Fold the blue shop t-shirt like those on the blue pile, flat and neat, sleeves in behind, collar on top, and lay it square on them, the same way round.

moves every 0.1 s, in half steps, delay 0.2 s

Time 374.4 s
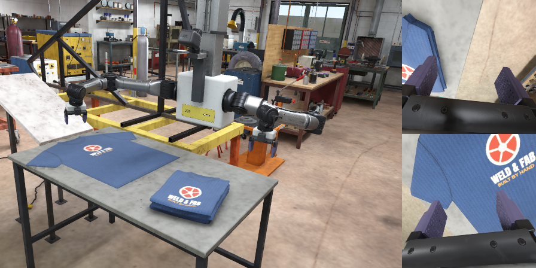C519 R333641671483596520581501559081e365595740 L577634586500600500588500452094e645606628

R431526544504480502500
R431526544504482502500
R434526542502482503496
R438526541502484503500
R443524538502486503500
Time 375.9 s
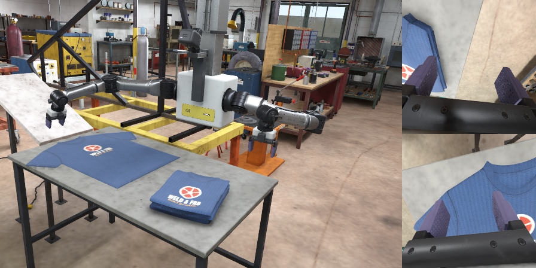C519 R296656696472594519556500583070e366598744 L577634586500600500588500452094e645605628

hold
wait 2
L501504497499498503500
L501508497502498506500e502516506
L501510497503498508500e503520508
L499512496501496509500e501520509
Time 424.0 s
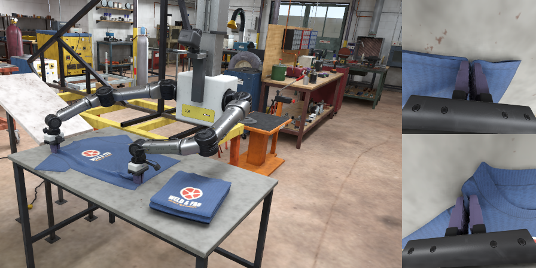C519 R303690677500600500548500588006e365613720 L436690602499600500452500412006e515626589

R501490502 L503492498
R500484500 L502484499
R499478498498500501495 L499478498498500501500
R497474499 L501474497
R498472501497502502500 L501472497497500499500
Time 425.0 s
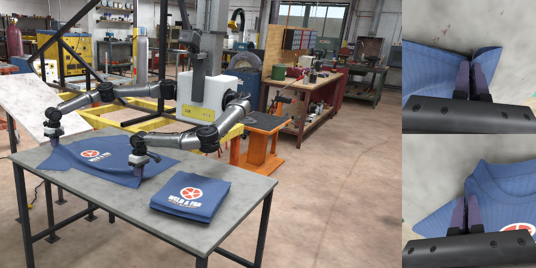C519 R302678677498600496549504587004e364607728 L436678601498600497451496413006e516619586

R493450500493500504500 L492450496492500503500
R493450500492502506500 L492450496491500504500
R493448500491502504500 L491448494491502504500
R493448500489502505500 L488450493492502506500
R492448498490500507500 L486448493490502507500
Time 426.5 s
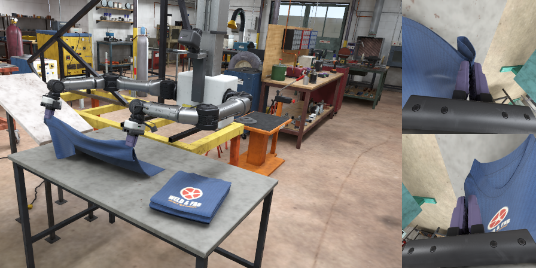C519 R295637677481593469549537579004e366596745 L426637596481593469451464421006e513594585

R489450498488502508500 L483448489488502508500
R488450501488502508500 L483450489488502508500
R488448501488502508500 L483450489488502508500
R488450501488502508500 L483450489488502508500
R487450499488502508500 L482448491488502508500
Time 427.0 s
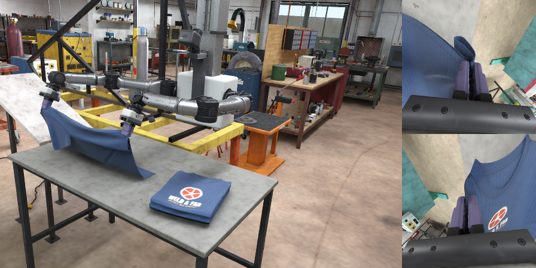C519 R292624677474588460548548574004e367594747 L422624593474588460452452426006e511587586

R487448499487502509500 L482448491487502506500
R487448499487502509500 L482450491487502506500
R488450501488502508500 L483450489488502508500
R489450498488502508500 L483450489487502509500
R489448498487502509500 L482448488487502509500
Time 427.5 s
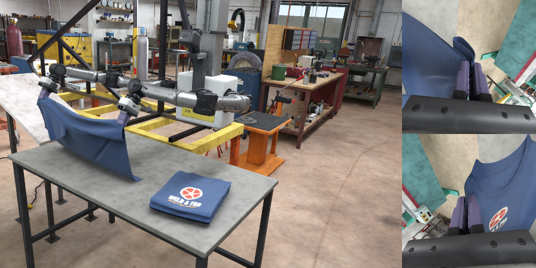C519 R289611677467581451545559567004e367593748 L417611590467581451455441433006e510580588

R487448499487502509500 L481448489488502508500
R487448499488502508500 L481450489488502508500e493472512
R487450499488502508500 L481450489487502509500e498470511
R487450499487504509500 L482450488487502509500
R487450499487504509500 L481450489489502509500
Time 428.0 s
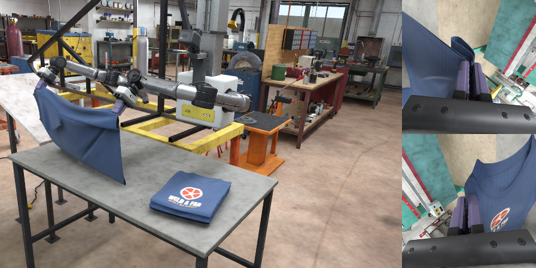C519 R286597676460572443541569559004e367591748 L412597587460572443458431441006e508573591

R487450499487502509500 L481450489489502509500
R486448497487502509500 L479448487487502509500
R486450497488502508500 L479448487487502509500
R487448499489502509500 L479450487487502509500
R487450499488504511500e499484496 L479450487487504509500
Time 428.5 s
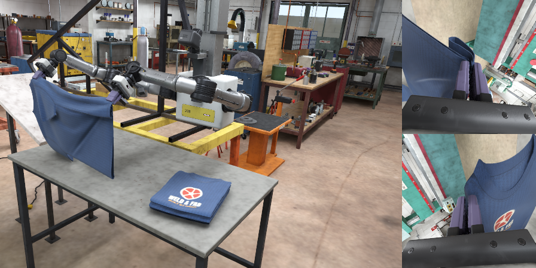C519 R283584676454562437537578550004e366589746 L407584584454562437463422450006e507567594

R487450499487504509500 L478452488488504508500
R487454499487502509500 L481452489489502509500
R487458499488502508500 L481456489489502509500
R489460498491502508500 L483460489490502507500
R490464499493502507500 L484466491492502506500e494484513
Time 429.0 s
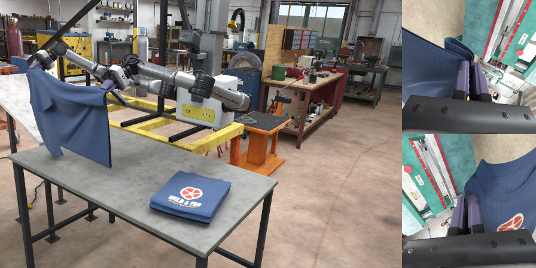C519 R279571676448551432531586541004e366586743 L401571581448552432469414459006e504563598

R492470498492502506500 L486468493493502507500
R493474500492502506500 L490474492493500507500
R494478499493502504500 L491478494493500504500
R496482501495502503500 L492482496495502503500
R496486501 L493486497497502502500
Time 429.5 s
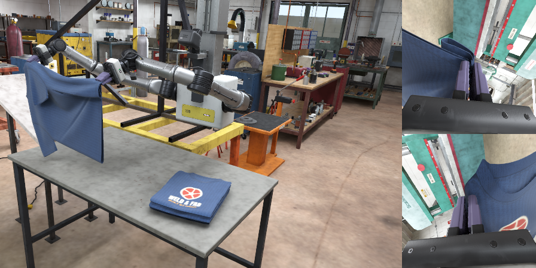C519 R277564675444544430528590535004e366584741 L398564579445544430473410465006e503561601

R496490501497500502500 L496490498
R497494499 L497494499498500501500
R499498498
hold
hold
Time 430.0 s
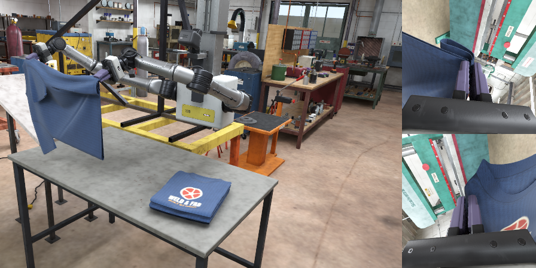C519 R277561675444542429526591533004e366583740 L397562579443542429473409467006e502560602

hold
hold
hold
hold
L499498498
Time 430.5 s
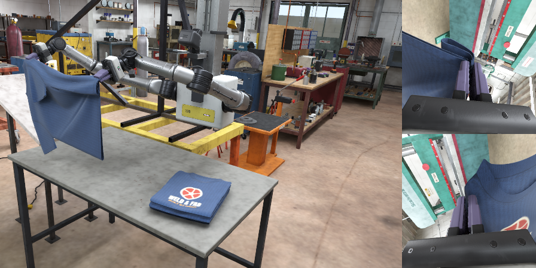C519 R277562675444542429526591533004e366583740 L397562579443542429473409467006e502560602

hold
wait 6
R501500502 L500502500
R501502502500502500500
R503504505 L502506499
R506506506500502500500 L501508497500502500500
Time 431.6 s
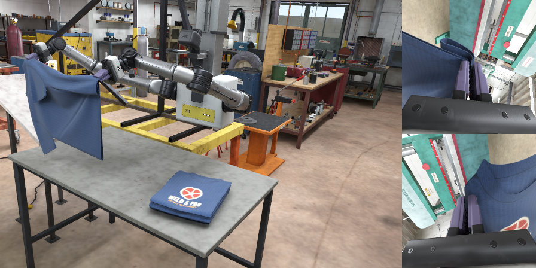C519 R277562675443542429527591533004e366583741 L397562579443542429473409467006e502560602

R508510509500502500500 L501510497502504499500
R511514512502504499500 L499512498
R512516514502504499500 L498516497502504499500
R514518517502504499500 L498520497502504499500
R517522518502504499500 L499522496502504499500
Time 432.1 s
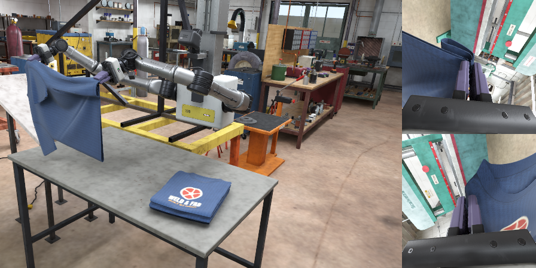C519 R279564678442543431528590533004e367586746 L397564578442543431472410467006e503562600

R521524520502506499500 L501522497502506499500
R522526522502506499500 L501526497503506498500
R524528525502506496500 L501530497503506498500
R525532527502506496500 L502532499502508496500
R528534527502508496500 L503534501502508496500
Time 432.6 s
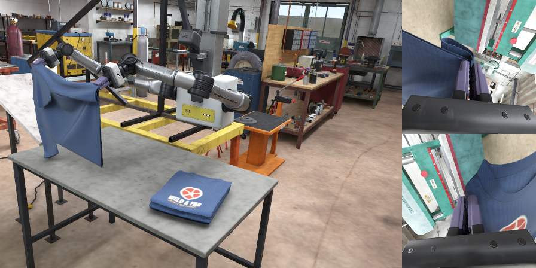C519 R284570683439545435531589533004e370590756 L397571577440546435469411466006e504566597

R530536531503508498500 L504536502503506498500e508512487
R531538532503506498500 L506538506503506498500e514512486
R532540534502506496500 L508538509502508496500
R533540531502506496500 L509540511502506496500
R533538531502506496500 L513538513503504498500
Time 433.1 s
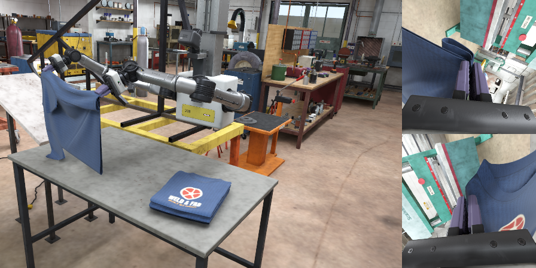C519 R292580690436549440535587533004e376595769 L398580578437549440464413466006e507570593

R533538531504504495500 L516538516505504497500
R534538533504502495500e527518537 L519540518504504495500
R534540533502502496500 L522540519502504496500
R534540533502502496500 L524538522502502496500
R533538531502502496500 L526538524504502495500
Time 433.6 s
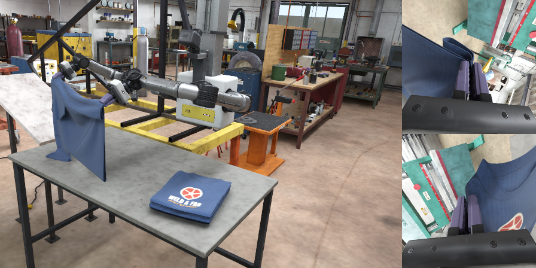C519 R301590699436553444540585535004e383599780 L402590582436553444460415465006e511575589

R533538531502502496500 L527540526
R533538531504502495500 L527538526503502498500e514508488
R535538532504502495500e535516534 L528538524502502496500
R535538532502502496500e532516529 L528538524504502495500
R534540530502502496500e534516530 L529540526504500495500
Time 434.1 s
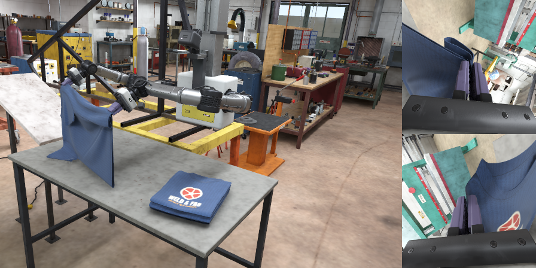C519 R310601707437556447543583536004e392602790 L409600589436556447457417464006e516577585

R534538530502500496500 L529538526504500495500
R534536530502500496500 L530536528
R533540531505500497500 L530540528503502498500
R533540531505500497500 L533538528505500497500
R534540530502500496500e537512523 L533540528504500495500
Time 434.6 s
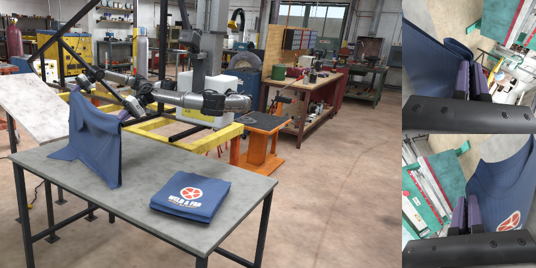C519 R319611715438559449546580537004e402605798 L417611596438559449454420462006e519582583

R534538530502500496500e540516524 L533538531502500496500
R533538531502500496500e543516524 L534540533502500496500
R533540531502500496500 L537540533502498496500
R534540530502500496500 L538540532502498496500
R534540530504500495500 L538540532502500496500
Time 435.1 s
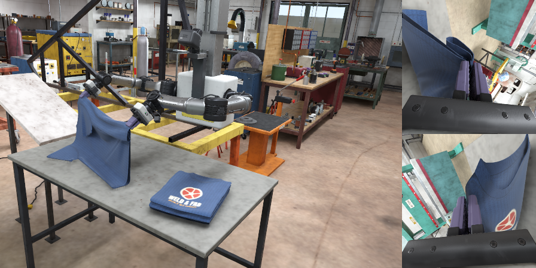C519 R328621723440563450548578540004e413608804 L426621604440563451451422460006e521586581

R533540531 L538540535502500496500
R533542531502498496500e542512516 L538540535503498498500
R533540531502498496500e544514516 L538542535505498497500
R533540528502498496500e543512514 L538542532
R533542528503500498500e542508513 L538540532502498496500
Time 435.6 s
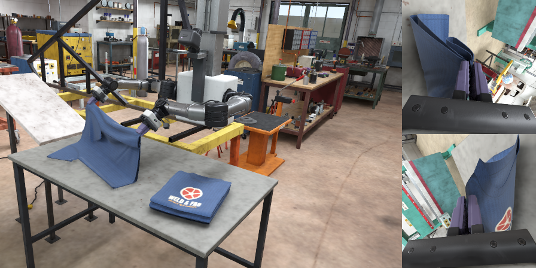C519 R337632731442566452550575542004e425611809 L436632613442566452450425458006e523593580

R532542529502500496500e542504513 L537542533502498496500e496520501
R532540529502498496500e540506509 L534540533502500496500
R532540529502498496500e543506510 L535542532502500496500
R533542528502500496500e538488511 L535542532
R533542531503500498500e535464513 L535542532502498496500
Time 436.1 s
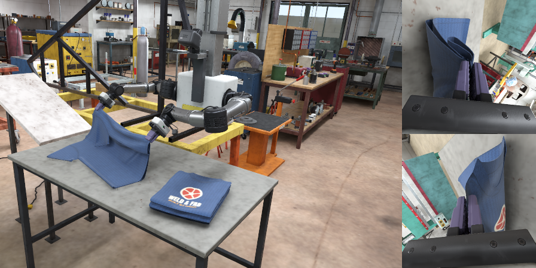C519 R346643738445568452552573544004e436613812 L446643621444569453448427456006e522599580

R533542531503500498500e525434512 L534542533
R532542529502500496500e514416510 L533542531503500498500
R532542529502500496500e502414503 L534542530503500498500
R532544529e499432498 L534544530502500496500
R530542528503500498500e498450497 L534544530502498496500
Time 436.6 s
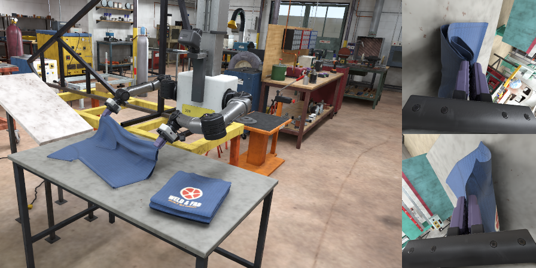C519 R355654746446571454554571546004e442596815 L455654629446571454447429454006e521607582

R530544528502500496500e498464497 L533544528502500496500
R532544527502498496500e502472499 L532542529502500496500
R532544527e502480499 L532544529
R530544528503500498500e502490499 L533544528503498498500
R528544527 L532544527
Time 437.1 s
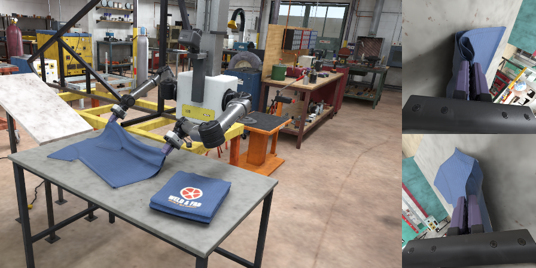C519 R363666753448572455555569548004e443587814 L464665637449573455445432452006e519618584

R527542526502500496500 L529542526502500496500
R524538522502500496500 L526538524
R522536519 L523536521502500499500
R521534517503500498500 L521534517502500499500
R520532516 L520532516
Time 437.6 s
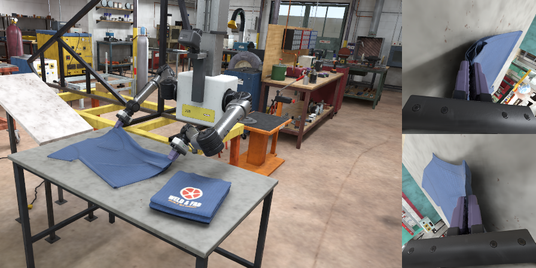C519 R370677760450574456556567549004e444588815 L472676644450575456444434451006e519628588

R513528513 L514528514501500497500
R511526512501500497500 L511526512
R509522511502500496500 L508522509502500499500
R510518508 L510518508502500499500
R509516506502500499500 L509514506e499506503
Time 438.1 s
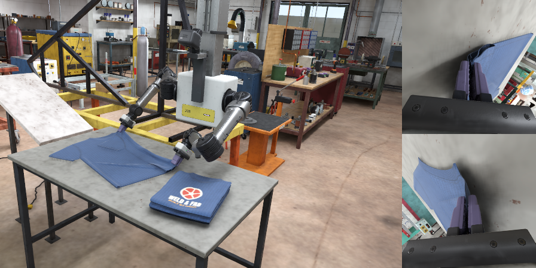C519 R374684763451576457557565550004e443590815 L476684648451576457443435450006e519634590

R506512506 L506512506502500499500e498504504
R502508503 L502508503
R501504502 L501506502
L503502501
hold
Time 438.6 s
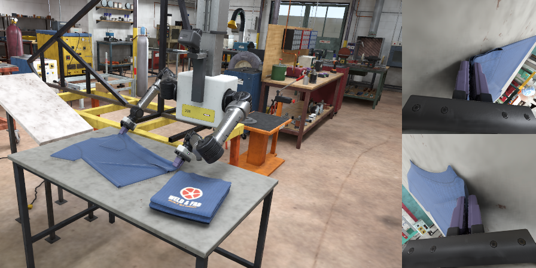C519 R376688764451576457557565550004e444592815 L477687649452577458442436450006e519635591

hold
hold
hold
R501496502500500500511 L501496502500500500509
R502492503500500500524 L502492503500500500522
R505488504 L503488505
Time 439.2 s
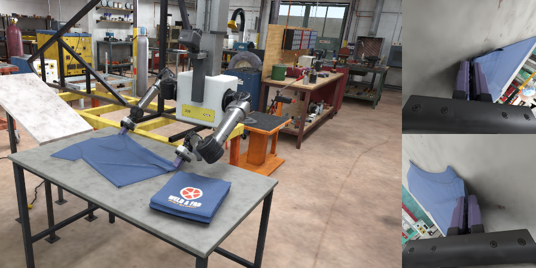C519 R376687765451576457557565550004e444592815 L478687649452577458442436450006e519636591

R505488504 L505488504
R506490506 L505488504
R506490506502500499500 L505490504
R507488507503500498500 L507488507503500498500
R511488509504500495500 L511488509504500495500
